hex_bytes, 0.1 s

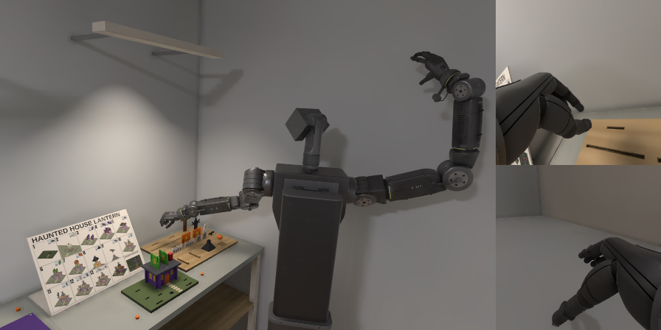R 622 -142 1185, -16 6 99, -45 -89 -2, 81, tips 13 -10 103, 18 89 104, 3 90 105, -11 90 102, -24 88 86. L -405 685 1536, -41 90 16, 91 40 5, 7, tips 13 -25 105, 13 -53 106, 5 -36 62, -8 -33 55, -18 -33 50. Base. Camera 818, 1 21 98, 100 -6 0

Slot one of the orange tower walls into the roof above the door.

7FD7FD8008008008000008008008008008008008008008008008008008008008008D88A68227778438ADEB9800800800800800800800800800800800800800800800800800800
